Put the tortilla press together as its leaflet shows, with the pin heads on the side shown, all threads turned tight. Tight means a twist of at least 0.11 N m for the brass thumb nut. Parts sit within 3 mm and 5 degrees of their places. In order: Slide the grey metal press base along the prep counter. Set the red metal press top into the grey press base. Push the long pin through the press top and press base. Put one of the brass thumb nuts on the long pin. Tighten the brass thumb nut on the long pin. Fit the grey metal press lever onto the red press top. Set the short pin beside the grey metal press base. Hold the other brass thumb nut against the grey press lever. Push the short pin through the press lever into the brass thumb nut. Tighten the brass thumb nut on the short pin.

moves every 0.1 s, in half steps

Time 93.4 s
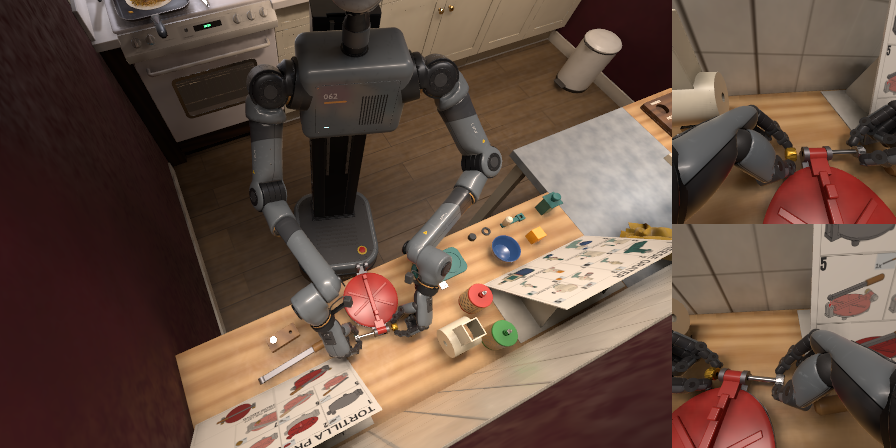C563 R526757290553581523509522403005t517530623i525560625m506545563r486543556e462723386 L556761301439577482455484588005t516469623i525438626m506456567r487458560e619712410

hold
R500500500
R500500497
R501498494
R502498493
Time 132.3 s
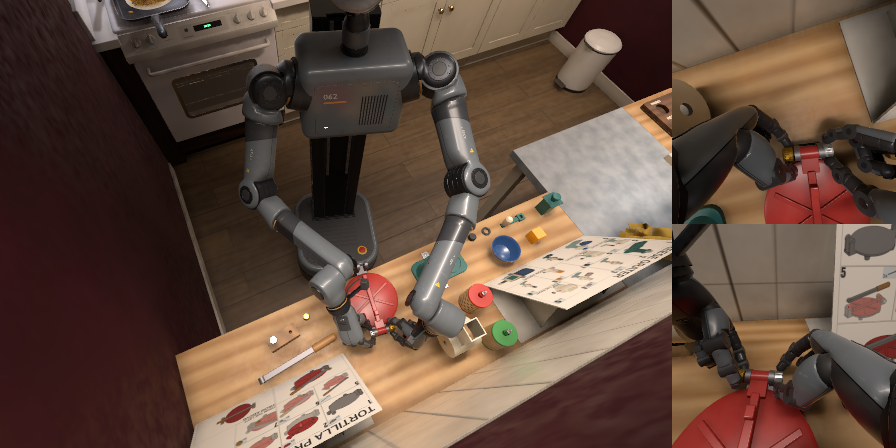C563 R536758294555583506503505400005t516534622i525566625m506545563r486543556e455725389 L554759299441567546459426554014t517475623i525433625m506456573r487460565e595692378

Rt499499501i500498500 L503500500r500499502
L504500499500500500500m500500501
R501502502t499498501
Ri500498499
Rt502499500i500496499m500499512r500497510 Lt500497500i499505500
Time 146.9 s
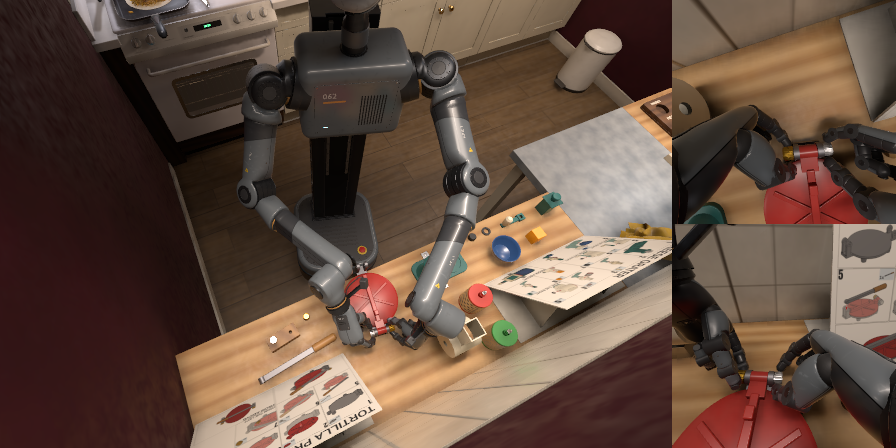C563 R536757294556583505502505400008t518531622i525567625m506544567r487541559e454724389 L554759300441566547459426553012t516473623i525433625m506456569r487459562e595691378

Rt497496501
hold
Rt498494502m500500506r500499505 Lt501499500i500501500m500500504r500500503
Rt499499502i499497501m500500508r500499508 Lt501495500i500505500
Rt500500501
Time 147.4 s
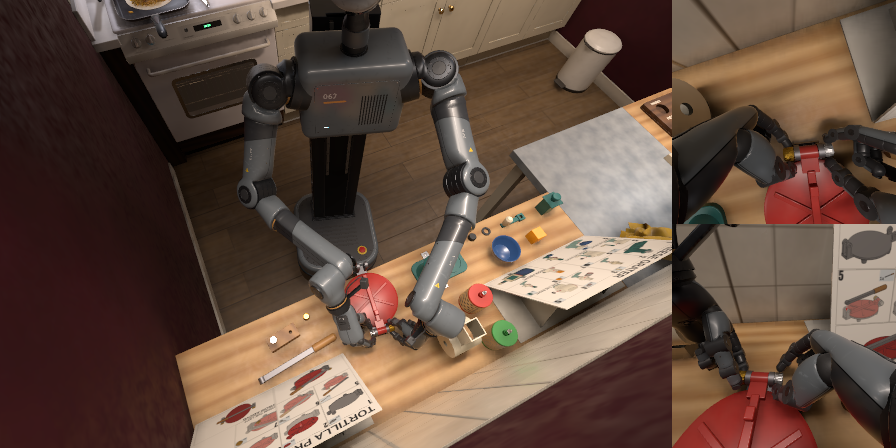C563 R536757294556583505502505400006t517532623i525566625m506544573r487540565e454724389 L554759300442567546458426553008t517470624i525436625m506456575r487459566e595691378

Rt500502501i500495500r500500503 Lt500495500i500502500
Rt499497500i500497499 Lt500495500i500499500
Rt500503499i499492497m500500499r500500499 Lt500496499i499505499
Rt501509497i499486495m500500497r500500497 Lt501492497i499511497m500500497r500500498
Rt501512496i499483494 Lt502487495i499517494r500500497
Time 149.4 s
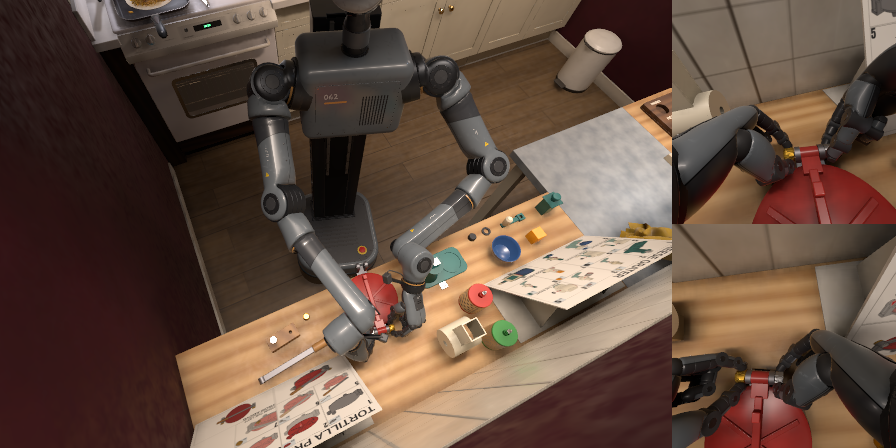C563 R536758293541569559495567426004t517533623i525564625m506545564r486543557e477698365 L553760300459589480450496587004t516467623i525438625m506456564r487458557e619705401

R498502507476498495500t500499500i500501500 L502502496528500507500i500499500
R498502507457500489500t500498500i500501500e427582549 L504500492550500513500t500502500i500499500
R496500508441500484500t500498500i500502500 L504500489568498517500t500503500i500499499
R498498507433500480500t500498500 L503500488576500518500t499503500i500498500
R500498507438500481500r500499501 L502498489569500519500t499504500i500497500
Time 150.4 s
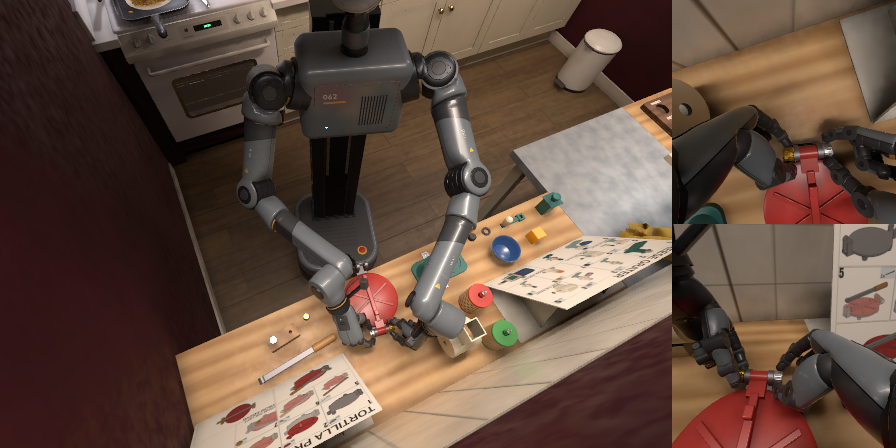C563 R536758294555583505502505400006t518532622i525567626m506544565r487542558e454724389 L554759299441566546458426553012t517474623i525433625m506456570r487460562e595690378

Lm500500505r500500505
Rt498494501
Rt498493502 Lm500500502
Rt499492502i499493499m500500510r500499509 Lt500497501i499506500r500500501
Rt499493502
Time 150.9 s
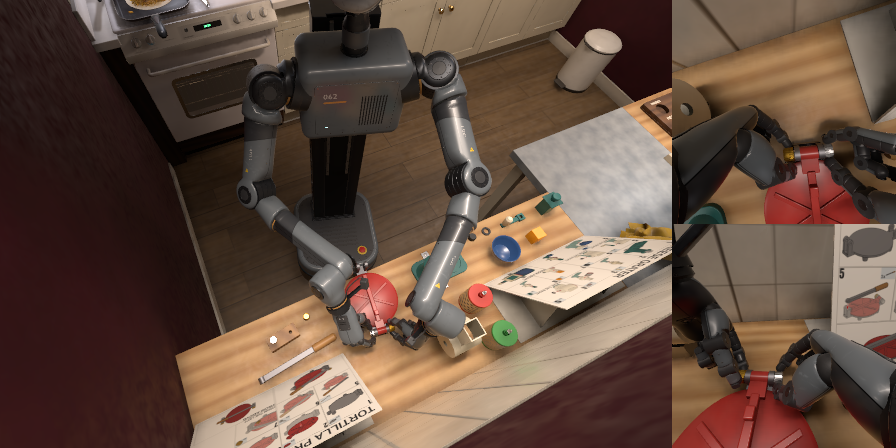C563 R536758294556583505502505400005t517532622i525565625m506543571r487541563e454724389 L554759299442567546458427553010t517472624i525436625m506456575r487460566e595690378

Rt500494502i500496500 Lt500496501i499506500
Rt500501500i499495498m500500501r500500501 Lt500495500i500500499
Rt501507498i499490496m500500497r500500497 Lt500494499
Rt501512496i499485494 Lt500497499i499505499
Rt501510497m500500497r500500497 Lt501493498i499512497m500500499r500500499
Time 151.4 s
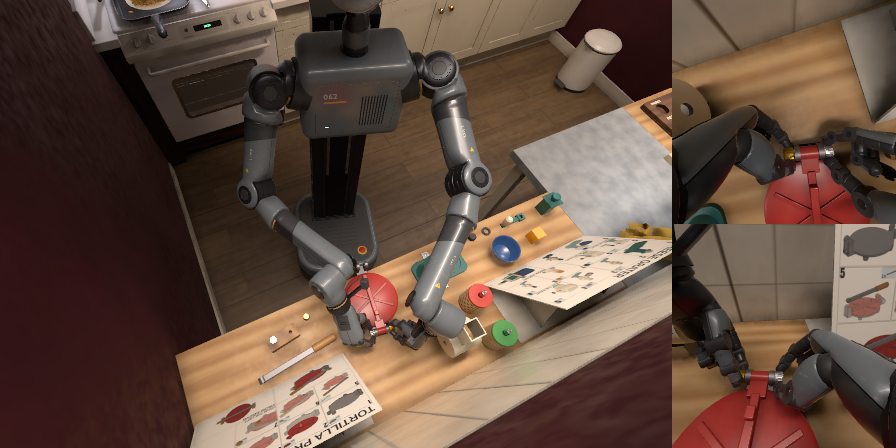C563 R536758294556583505502505400003t517534622i525563625m506544572r487541564e454724389 L554759299441567546458427553005t516468624i525437625m506456575r487460567e595690378

Ri499485495m500500497r500500497 Lt502488496i499518494m500500497r500500497
R501500502506500501500m500500497r500500497 L501500502490500497500t502484495i498519493
R502500499522500506500t502510497m500500497r500500497 L501498504471502492500m500500497r500500497
R500500497537500510500 L500496507456502488500i499516494m500500497r500500497
R501500494551500515500m500500497r500501497 L502498509441500484500t503484495m500500497r500500497
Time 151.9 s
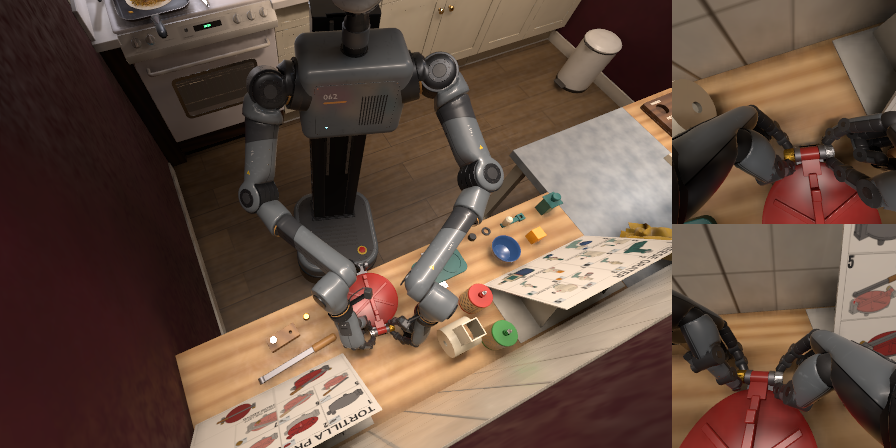C563 R536758294552583522501525403003t517533622i525563624m506544568r487541560e456721383 L554760299447580529454445569004t516468624i525440625m506456570r487460562e606693383

R500502493563498518500 L500500510428500481500m500500497r500500497
R500502493563498518500m500500497r500501498 L498500514428500481500e561532565
R501502494556498518500 L497502512436502485500m500500497r500499497
R500500497541500515500m500501498r500501499e570420453 L496502511453502490500
R498500501520500507500 L496502508474500495500m500500497r500499498
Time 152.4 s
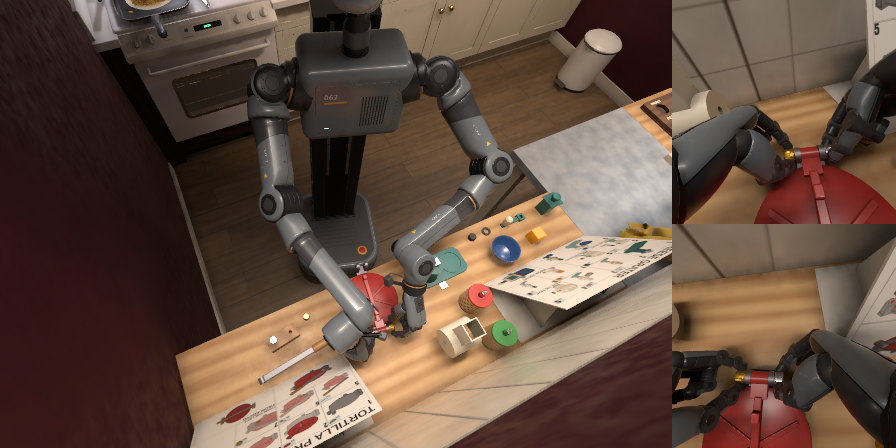C563 R536758293541569559495567426004t516533622i525563625m506544564r487542557e475700365 L554760300459589482450495587004t516468623i525439625m506456566r487459558e619702398

hold
L498502504497500500500
Lm500499499r500499499
hold
hold
R498500504t501505499i499493498 L500504503501500502500t502492498i499509497
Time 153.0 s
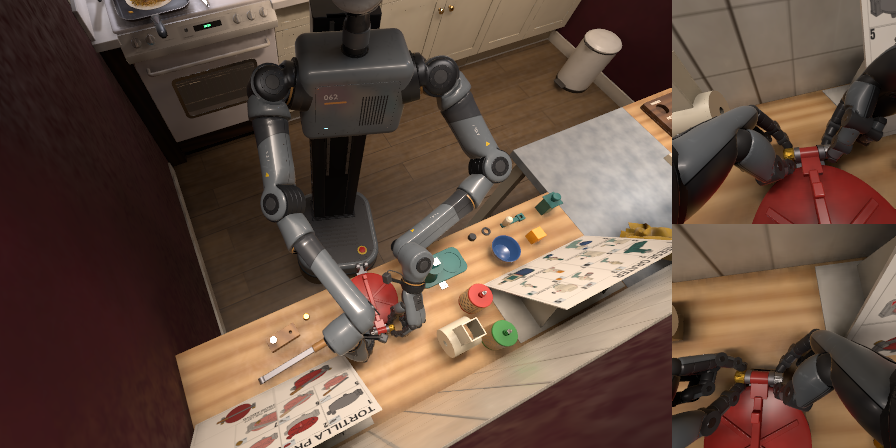C563 R536758293541569560495567426004t516533622i525563625m506545564r486543557e477698365 L553760300459589479450497587004t516467623i525439625m506455564r486457557e620703400

R499500506494500499500t500499500i500499500 L501504502507500502500t499500500i500501500m500501500
R499500508476500495500i500501500 L503504498528500507500t500501500i500499500
R498500507457500489500t500498500i500501500e427580549 L504502492548500511500t500502500i500499500
R496500508441500484500 L504500489566500515500t499503500i500499499e460468443
R496498508430500480500 L506500488577500520500t499504500i500498500e431472431
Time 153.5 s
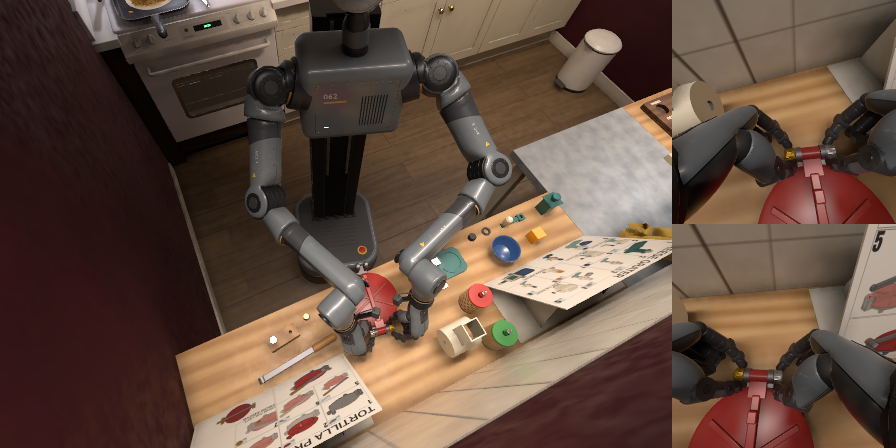C563 R536758294547582534499539408007t516531622i525566625m506545564r486543557e464712374 L554761300450585515452459577008t516470623i525437625m506456564r486457556e615698392

R500498510437500479500 L501498492572500519500t500505500i500497500m500500504r500502504
R502498509448500484500 L500496493559500516500t501504500i500497500m500500506r500502506
R503502508460500487500 L499500496546502511500m500499507r500502508
R502504506477500492500t499499500 L500500497525502506500t501500500m500500506
Rt499497501i500499499 L502498499m500500505r500500504
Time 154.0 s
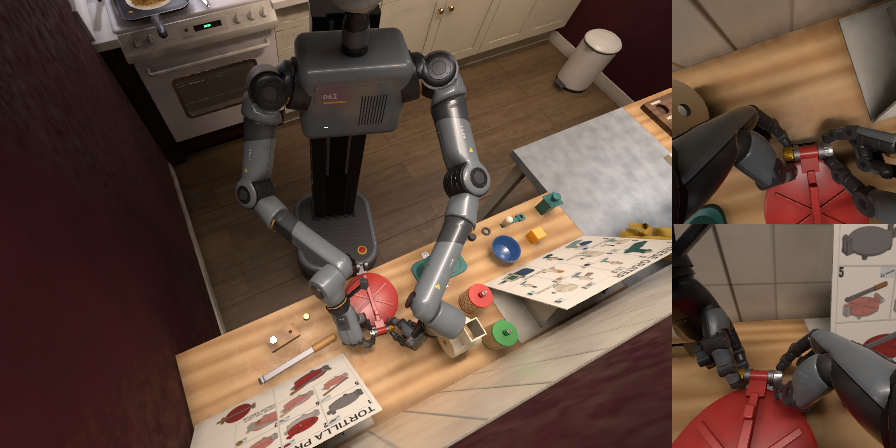C563 R536758294556583505502505400005t518533621i525566625m506545564r486543557e453724389 L554759299441566547459426553013t517474623i525433625m506456572r487460565e595691378

Rt498496501
hold
Rt499495501
Rt499491503i500501500m500499505r500498505 Li500501500
Rt501499501i500495499m500499510r500498509 Lt500496500i500505500
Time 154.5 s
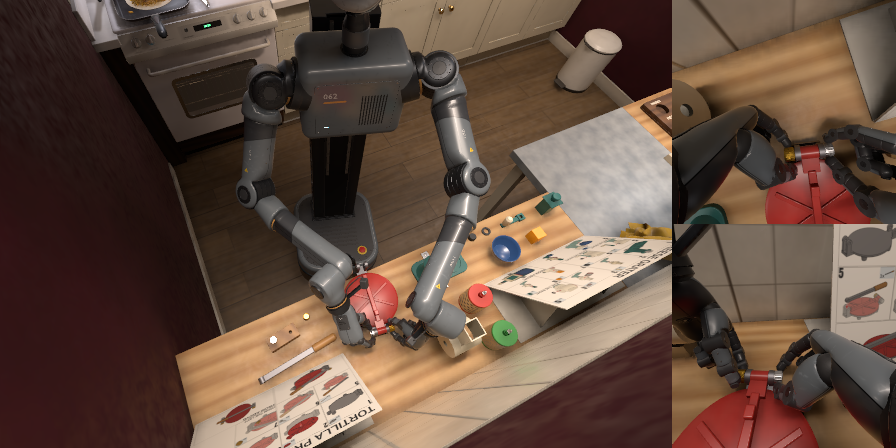C563 R536758294556583505502505400005t517533621i525567624m506544565r487542558e453724389 L554759299442566547459426553013t517474623i525433625m506456574r487460566e595691378

Rt501505499i499489497m500499506r500499505
Rt501509497i499486496m500501499r500501499 Lt500496500i500505500
Rm500500497r500500497 Lt500496500i500499500
Rt501509497i499487496m500500497r500500497
Rm500500497r500500497 Lt500501500i500503499
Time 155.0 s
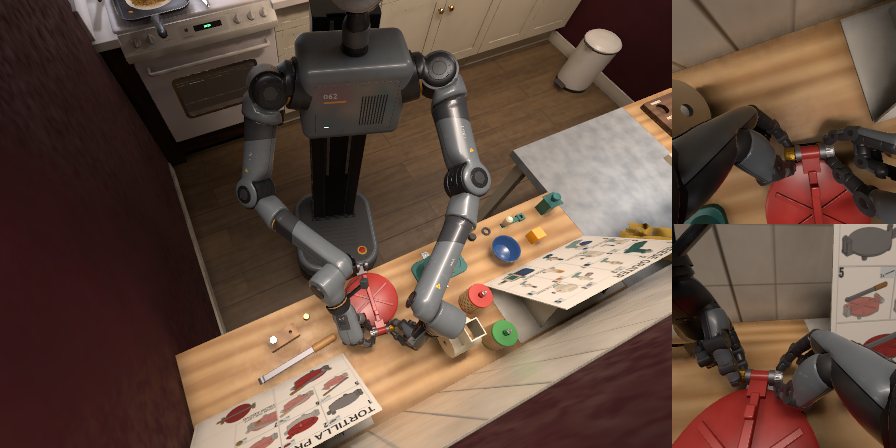C563 R536758295556583505502505400003t517535621i525564624m506544568r487541560e453724389 L554759299442567547459426553007t517469623i525435625m506456574r487460566e595691378

Lt501496499i499510498m500500499r500500499
Rm500500497r500501497 Lt501489497i499515496m500500497r500500497
Lt502485495i499517494
Lm500500497r500500497
R503500500512500503500m500501499r500501499 L500498503485500496500t502489497i499513496m500500497r500500497
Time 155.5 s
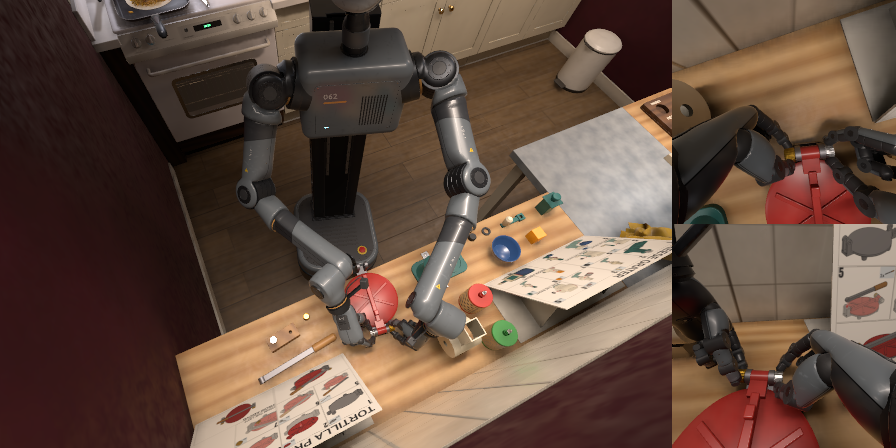C563 R536758294556583505502504400003t517534622i525564624m506544564r487542557e453724389 L554760299442567547459426553004t516467623i525438625m506456571r487460563e595691378

R503500498529500508500 L500498503466500491500m500500497r500500497
R502498496538498511500 L500498507452500489500t502491497i499512496m500500497r500500497
R502500493554498515500 L500500510438500484500t502492498i499510497m500500497r500500497
R501502492564500519500 L498500511426498481500t502489497i499512496m500500497
R501500494562500519500 L497502512430500483500t502487496i499513495m500500497r500499498
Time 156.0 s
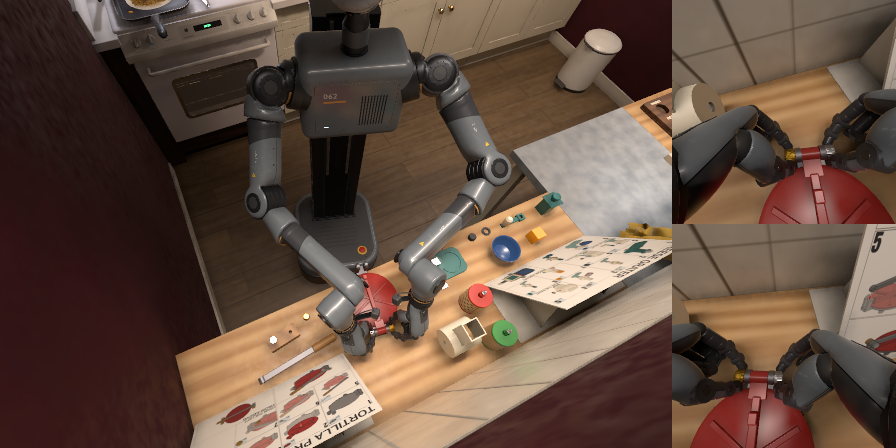C563 R536758294545578544498550413004t517534622i525564624m506545564r486543556e464712374 L554760300454589502451472583005t516469623i525439625m506456566r487460558e615698392

R502502496552500516500 L496504511440500487500t502485496i499514495m500500497
R500502497538498511500 L496504508456500491500t503484495i499515494m500499498r500499499e514532539
L498504507r500499499
R500500503504500502500 L498504504494500499500t503486496r500499499
Re493498500
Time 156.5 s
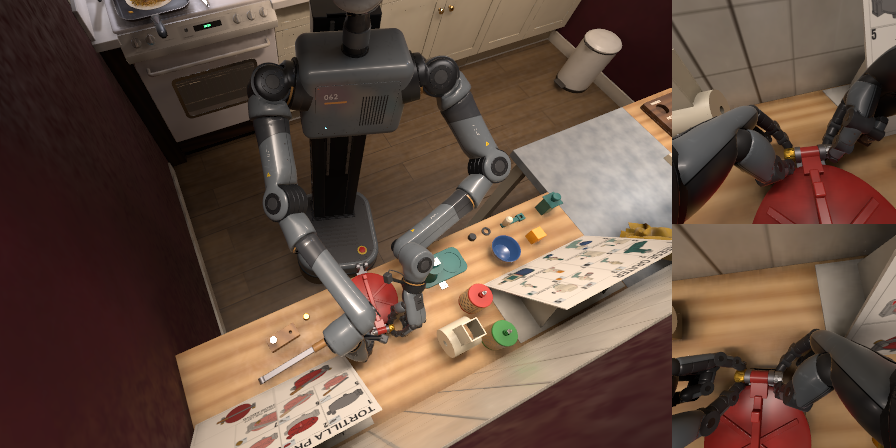C563 R536758293541568561494568427004t516534622i525564624m506545564r486543556e478698365 L554760300458589479450497587004t516467623i525439625m506455563r487458557e620704400

hold
hold
hold
R500500503497500500500t501506499i499493498 L498504501502500499500t501493498i499509497
R500500503493500498500t500501500i500499500 L500504500507500500500t500499500i500501500
R499500506475500494500t500499500i500501500e453558530 L502502496526500505500t500501500i500499500
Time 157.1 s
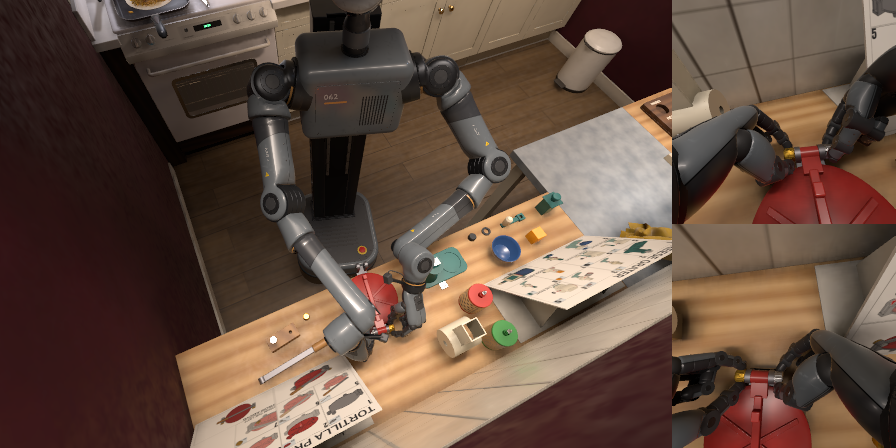C563 R536758293541569559494567426004t516534622i525565624m506545564r486543556e476698365 L554760300458589481450495587005t516467623i525437625m506455563r486458556e619704400

R498500507456500488500 L504502492548500511500t500502500i500499500
R496500508440500483500 L506502488568500517500t500503500i500499500e459470441
R497500510430500480500e422590586 L505500486580500520500t499504500i500498500e430472430
R499500508436500481500 L501498492572500519500t500503500i500497500
R500498507448500484500i500498500 L500496493558500514500
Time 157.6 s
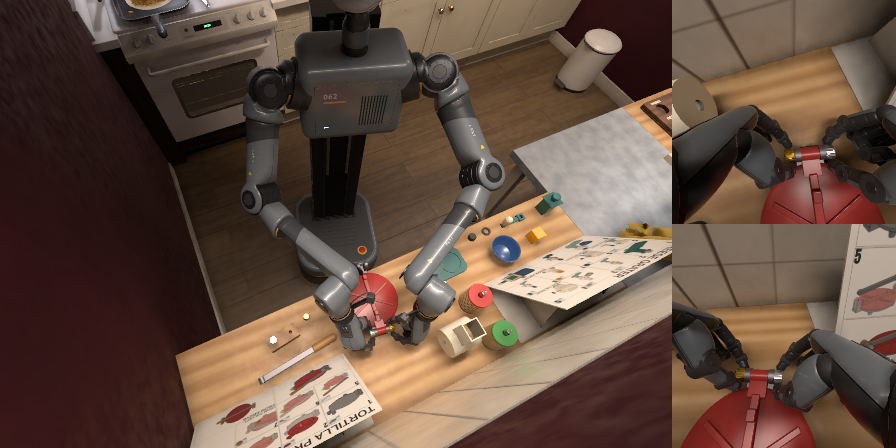C563 R536758294550583524501527404006t517533622i525566624m506545564r486543556e458720383 L554760300446580527454446570010t515472623i525435625m506455563r486458556e607695385

R500500507460500487500 L502500496546500511500m500501503r500501503
R502498506477500492500i500498499 L500498497525502506500m500501507r500502506
Ri500497499 Lt501501501m500502507r500502506
L503498500m500500507r500501506
Lm500500505r500500504
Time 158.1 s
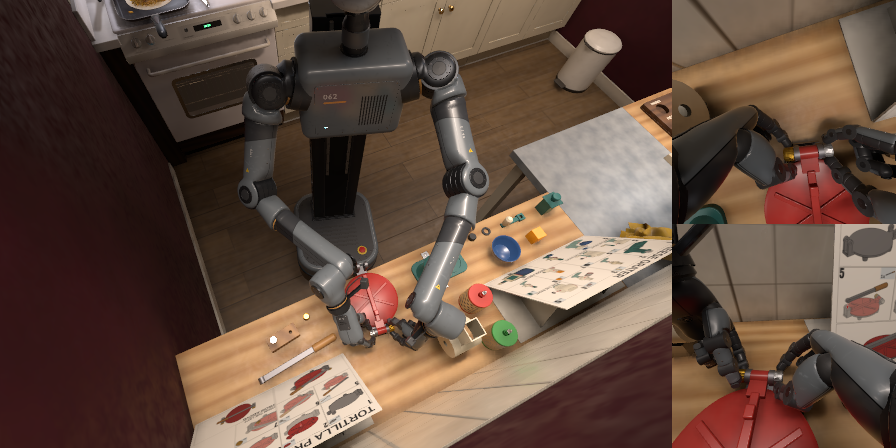C563 R536758294555583505502504400005t516534621i525566624m506545564r486543556e454725389 L554759299442566547459426553012t516474624i525433625m506457571r487460563e594691378

R501500502499500498500t500499500 Lr500500503
Ri500497499
Lr500500501
Rt501496502i500498500m500499511r500497510 L500500500t500495500i499506500
Rt501502501i499493499m500499509r500498508 Lt500494500
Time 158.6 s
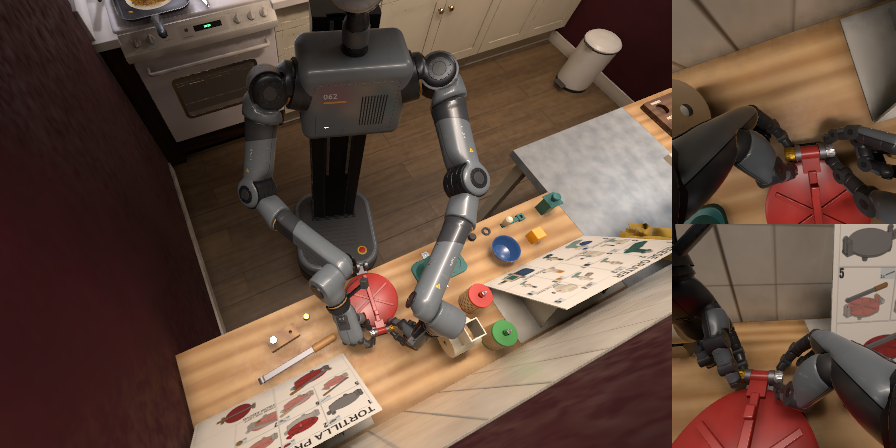C563 R536758294556583505502504400005t516534621i525566624m506544566r487542558e454725390 L554759299442566547459426553011t517473624i525435625m506456574r487460566e595691378

Rt502508499i499488497m500500503r500499503 Lt500494500i499507500
R502500503t502509497i499487496m500500497r500500497 Lt500494500i500501499
Rt502512497i499486496r500500497 Lt501495498i500508497
Rt502511497m500500497r500500497 Lt502490496i499514495m500500498r500500498
Rm500500497r500501497 Lt502485494i498519493m500500497r500500497
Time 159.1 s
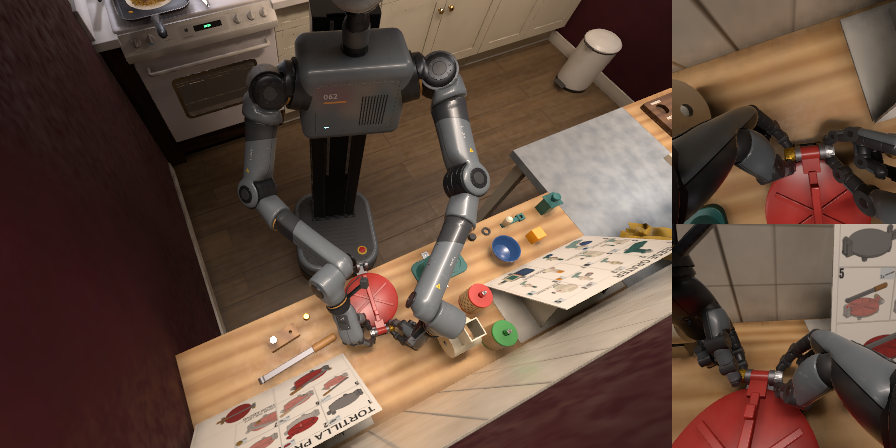C563 R536758295556583504502504400003t516535622i525564625m506544568r487541560e454725390 L554760299442567547459426553005t516468624i525437625m506456574r487460566e595691378

Ri499486495m500500497 Lm500500497
R503500500506500501500 L501498502493500498500m500500497r500500497
R502500499521500504500m500501498r500501498 L500498503475500494500m500500497r500500497
R502500496534500509500 L499498506460500490500m500500497r500500497
R504500495548500514500t502509497i499489496m500501498r500501499 L502498509445500486500
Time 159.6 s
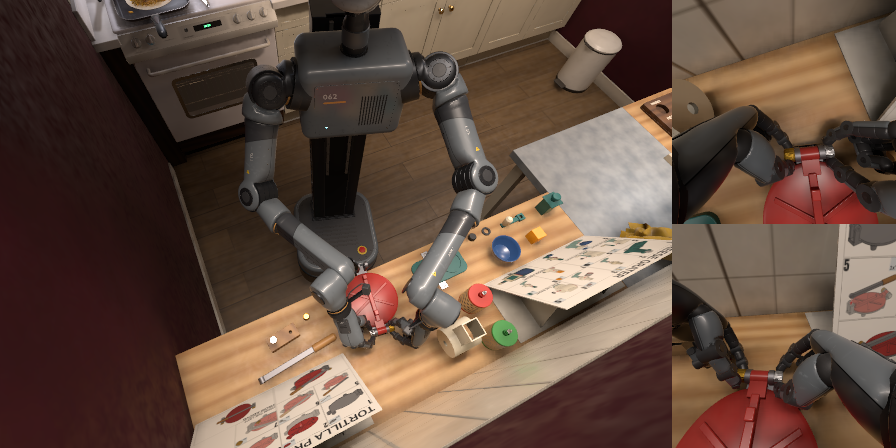C563 R536758294554583513501514401003t516534622i525564624m506544565r487542557e457721385 L554760299444574538456435562004t516468623i525439625m506456569r487460562e604694383

R501500492560500517500t502505499i500494499 L500500510430500483500t503485496m500500497r500500497
R501500492564498519500t502507498i499492498 L497500512427500482500
R501500494556498518500t502509497i499490497 L497502512436500485500
R502500496545500514500t502511496i499488496e570410443 L497504510446500488500m500499497r500499498e521538549
R500500497527500510500t502512496i499487496 L496504508467500492500
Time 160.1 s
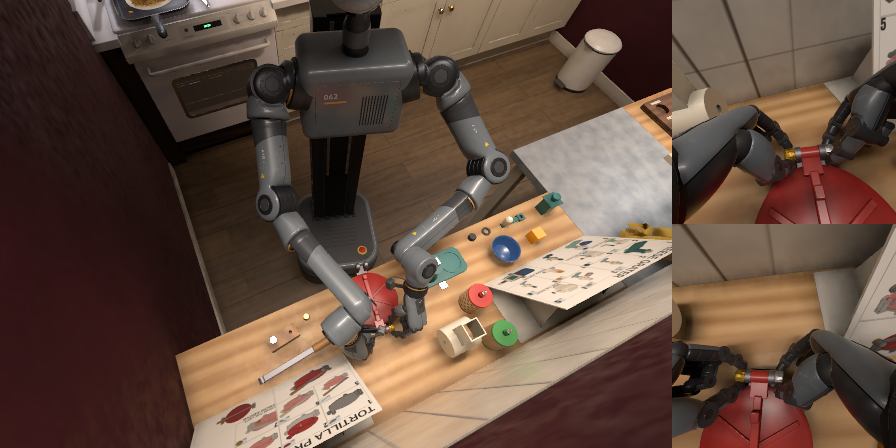C563 R536758294542570557495565424004t516534622i525564624m506545563r486543556e474701366 L554760300458589484450492586004t516468623i525439625m506456565r487459558e619704399

R498498501
Rt503510497i499488496 L498504501497500500500r500498499
Rt503511497i499486496
R498500501500500500500
hold
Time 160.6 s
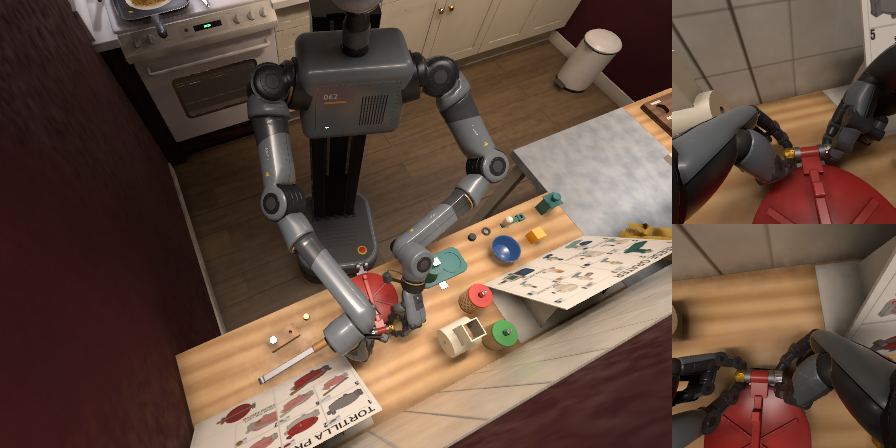C563 R536757293540569560494568427003t516535622i525565625m506545563r486543556e477697364 L554760300459589479450498587004t516467623i525438625m506455564r486457556e619705401

hold
R500500503497500500500t502509497i499488496 L498504501503500500500t503489496i499514495
R500502503493500498500t501503499i500496499 L500504500508500501500t501496499i500505499
R499502506477500492500t500499500i500501500e453556527 L502502496528500507500t500501500i500500499
R498500507458500487500t500499500 L504502492548500511500t500502501i500499500
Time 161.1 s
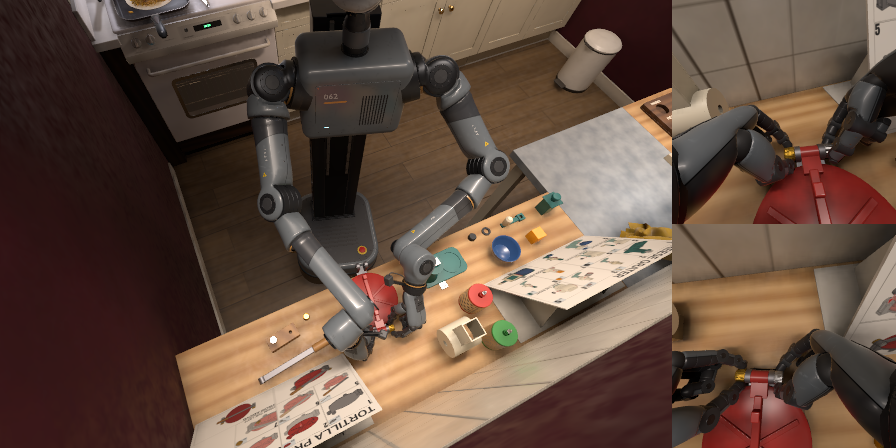C563 R536758294542572555495562422005t516534622i525565625m506545563r486543556e472703367 L554760300456589487450488586005t516467623i525437625m506455563r486457556e619703399

R496500508440500483500t500498500i500502500 L506502488566500515500t500502500e459470441
R496500508430500480500t500498500e421588584 L505502486579500519500t500503500i500498500e430470430
R499500508437500482500i500501500 L500500490574500519500t499503500i500496500
R500500507449500485500 L501496492559500516500t499503500
R500504507460500487500 L502498496544500512500t500502500i500498500m500500501r500501501
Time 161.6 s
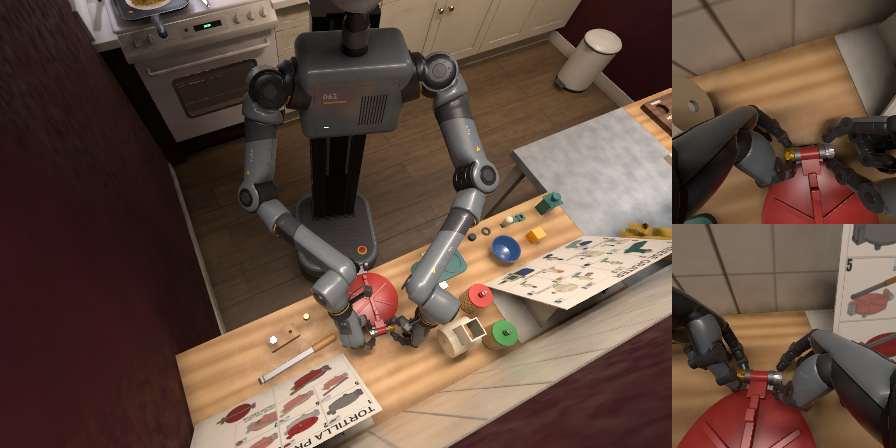C563 R536758294553584513502514401007t516532622i525568625m506545563r486543556e455722385 L554760299443573539457433561012t516472623i525433625m506455563r486457556e601694382

R502504506477500492500i500499500 L502498499524500505500m500501505r500501505
Lt501501500i500501500m500502507r500503506
Rt499497501 L503500500500500500500m500501507r500502507
Rt499496501 Lm500500506r500501505
Rt499495501 L502502499m500499504r500500504
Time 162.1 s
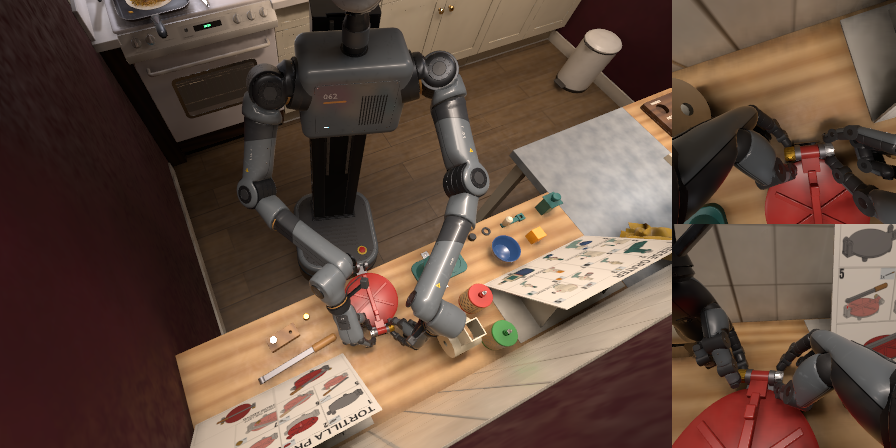C563 R536758295555583505502504400005t516534622i525567625m506545563r486543556e454724389 L554759300441566546459426553012t516474623i525433625m506457571r487460563e595692378

hold
Rt499494501
Rt501493502i500496500m500499512r500498510 Lt500497500i499505499m500500501r500500501
Rt501494502i500495500 Lt500495500i499506499
Rt501495502i500499500 Li499506500
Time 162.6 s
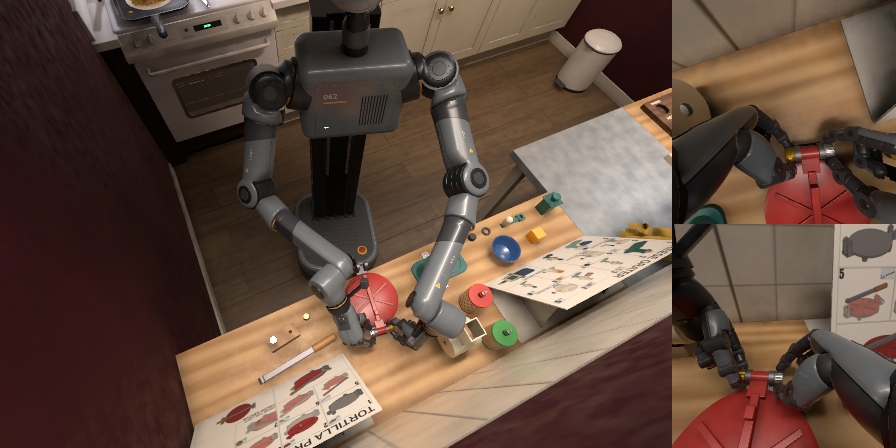C563 R536758294556583505502504400005t516533622i525565625m506543573r487540564e454724389 L554760299441567546459426553008t516471623i525437625m506456575r487460567e595692378

Rt501501500i500494498m500500501r500500502 Lt500496500i500499500
Rt501508498i499489496m500500497r500500497 Lt501499500i500502500
Rt502511497i499485495 Lt501494498i499508497m500500498r500500498
Ri499486495m500500497r500500497 Lt502489496i499515495m500500497r500500497
Rt502511497i499485495m500500497r500500497 Lt502486496i499516494m500500497r500500497
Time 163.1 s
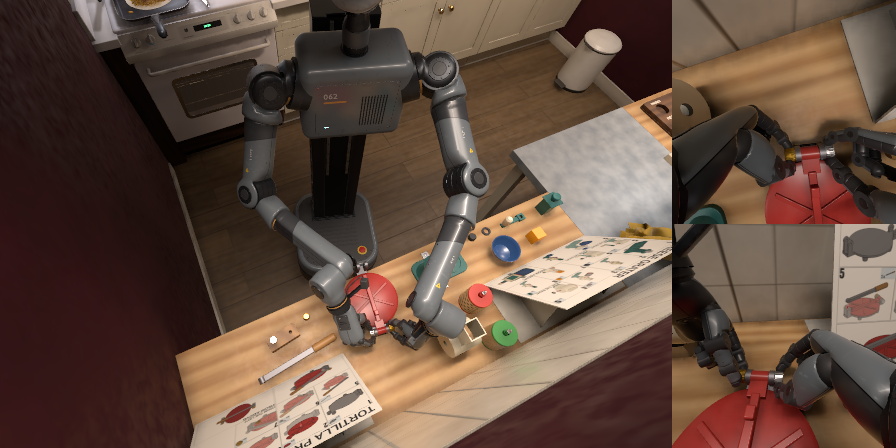C563 R536758294556583505502504400003t516534622i525564625m506544571r487541563e454724389 L554760299441567546458426553005t517469623i525438625m506456573r487460565e595692378

R501500502504500499500m500500497 L501498502493500498500m500500497r500500497
R502500499519500506500m500500497r500500497 L500496503477500492500m500500497r500500497
R500500497534500509500 L499496506460500490500m500500497r500500497
R501500494548500514500i499487496m500500497r500501497 L500498507445500486500t502486496m500500497r500500497
R502502493563500518500t502510497i499489497m500500497 L500500510428500481500
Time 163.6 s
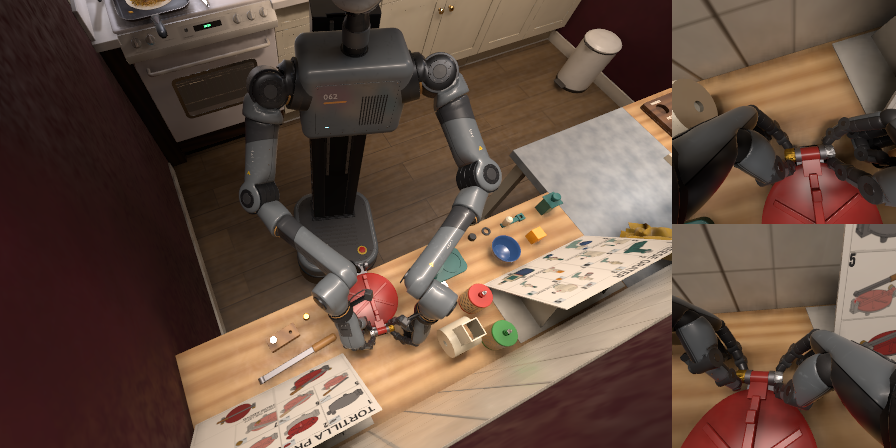C563 R536758294552583520501523403003t515534622i525563624m506544568r487541559e458718380 L554760299446578531454442568004t516468623i525439624m506456569r487460561e608697387

R500502493566500518500t503511496i499487496m500500497r500501498 L497500512424500482500m500500497r500499497
R501502494556498518500t503512496m500501498r500501499 L497502512434502485500
R500502497544498515500r500501499 L496504511448502487500m500500497e520536550
R500500500526500508500t502512496m500501499e549440469 L496504508470500493500m500499498r500499499e509522528
L498504504489500498500
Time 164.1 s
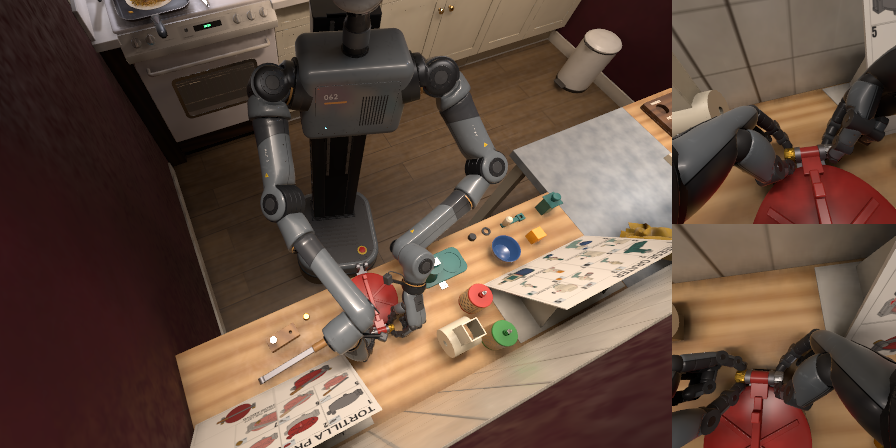C563 R536758293541569560494568427003t516534622i525564625m506545564r486543557e477698365 L554760300459589480450496587004t516468623i525439624m506456564r487459557e618706401

R498500504501500502500 L500504503
hold
hold
R498502504497498500500t502508498i499489497 L500504503503500500500t502490497i499511496r500499500
R498502504492498499500t501503499i500496499 L501504502508500501500t501497499i500504499
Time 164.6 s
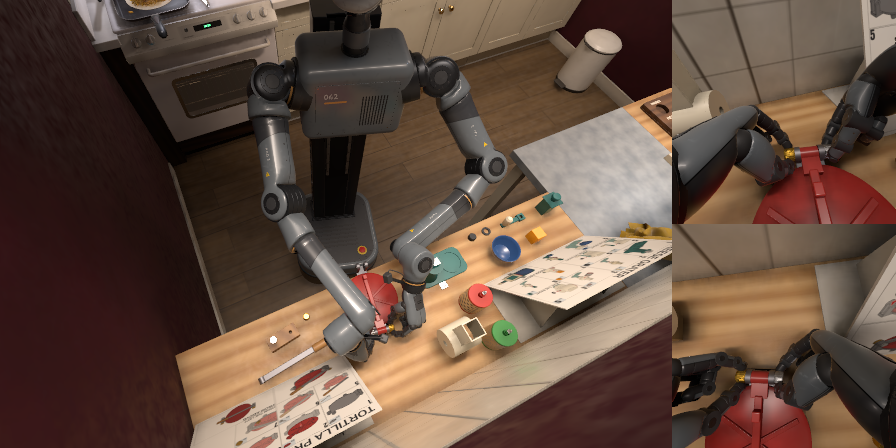C563 R536757293541568560494568427003t516534622i525564625m506545563r486543557e477698364 L553760300458589480451497587004t516467623i525438625m506455564r487458557e619706402

R499502506476500495500t500499500i500501500e457558529 L502502496526498505500t500501500i500499500r500501500
R499500508459500488500i500501500 L504502492548498511500t500502500r500501500
R496500508442500483500t499498500i500502500 L504502489566500515500t499502500i500499500
R496500508431500481500t500498500e422588586 L503500488577500520500t499503500i500498500
R499500508436500481500 L503498490572500519500t499503500i500497500
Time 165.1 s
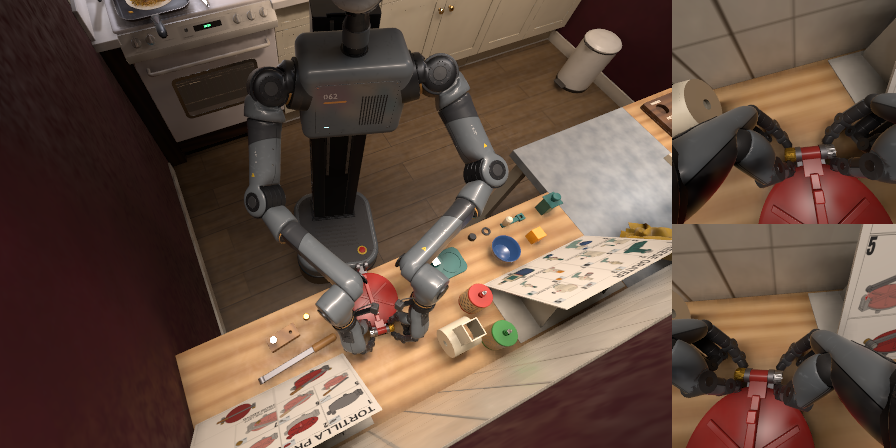C563 R536758294548583530500534406007t516532622i525567625m506545563r486543557e461717378 L554761300448583520453452574008t515471623i525436625m506455564r487458557e611697388

R502498509448500484500t500498500m500500501r500500501 L501496492559502516500t500502500i500499500
R502502509458500487500 L501498494546502511500i500499500m500500501r500500501
R502502506476500491500i500499500 L500498497525500506500t501502500m500501505r500501505
Rt499496501 L501500502508500501500i500499500m500502507r500501505
L503500500t501501501m500501507r500501506
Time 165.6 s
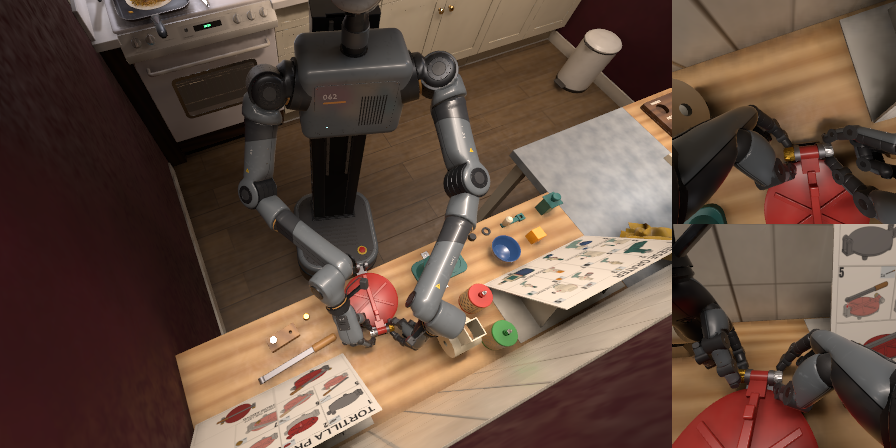C563 R536758294556583505502505400006t516533621i525567625m506545564r486543557e455725390 L554759300442566547459426553011t516473623i525434625m506457568r487459561e595691378

R502500503497500500500t498495501 Lm500500505r500500505
Lm500499504r500500504
Rt499494502
Rt501491503i500496500m500499511r500498509 Lt501496500i500503500
Rt501493502i500494500 Lt501494500i500505500
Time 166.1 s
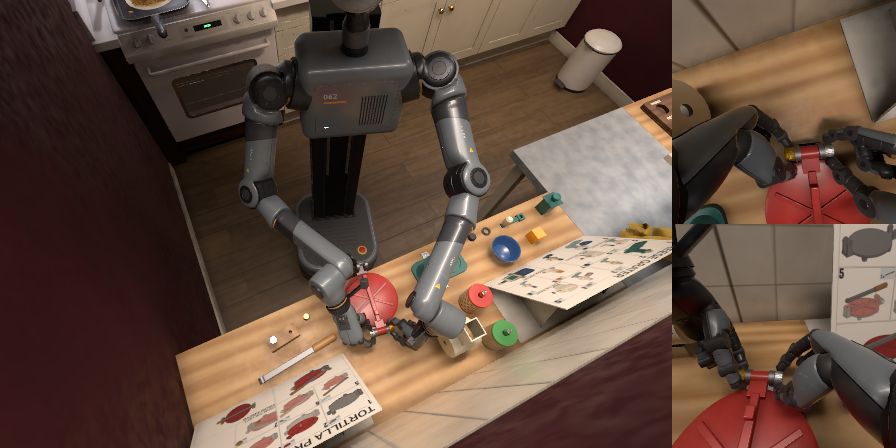C563 R536758294556583505502504400005t516533622i525566625m506544567r487542560e455725390 L554759299442567547459426554011t517473624i525434625m506456575r487460566e595691378

R502502503t501495502i500498500 Lt500494500
Rt501502500i500494498m500500501r500500501 Lt500495500i500501500
Rt501508498i499489496m500500497r500500497 Lt500497499i500503499
Rt501511496i499485494 Lt501492497i499510497m500500498r500500498
Ri499486495m500500497r500500497 Lt502487495i499516494m500500497r500500497
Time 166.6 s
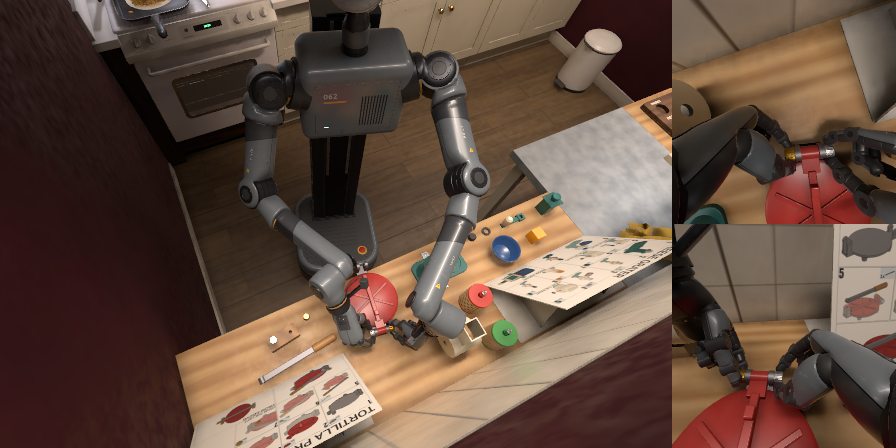C563 R536758294556583505502504400003t516534622i525564625m506544573r487541564e455725390 L554759299442567547459426554005t517468624i525437625m506456575r487459566e595691378

Rt502512497i499485495m500500497r500500497 Lt502485495i499516494m500500497
R502500503503500500500m500500497 L501500502494500499500i499515495m500500497r500500497
R503500500518500504500m500500497r500500497 L501498502478500494500m500500497r500500497
R503500498533500511500 L501498504462500489500m500500497
R502500496545500514500m500500497r500501497 L500498507446500485500m500500497r500500497
